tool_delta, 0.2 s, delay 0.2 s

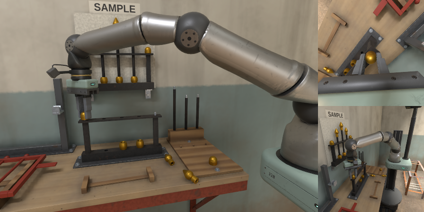R -258 147 605, 0 100 0, -84 0 54, 26. Base. Camera 312, 0 19 98, 100 1 0

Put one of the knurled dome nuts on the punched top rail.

R501500502500500598510
